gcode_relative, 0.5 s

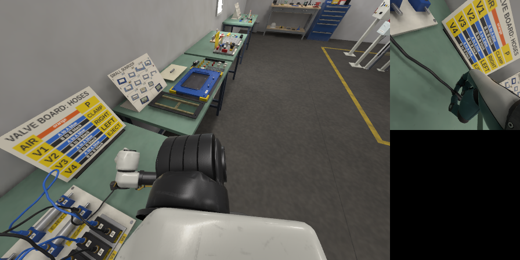R 352 -373 45, -8 -30 -95, 96 -28 0, 1, tips 18 35 106, 18 58 108, 6 44 66, -9 40 59, -21 39 53. Base. Head -85 49. Camera -3 -82 680, 6 -65 -76, -100 -9 0

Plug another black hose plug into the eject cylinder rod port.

G91 G1 X88.3 Y36.2 Z57.9 A22.2 B-4.5 C6.2 S0.3
M100 (thumb) 0.3 3.3 -2.1
M100 (index) 0.7 -3.4 -2.9
M100 (middle) 0.0 1.0 -2.2
M100 (ring) -0.8 1.6 -2.0
M100 (little) -0.7 2.1 -1.9
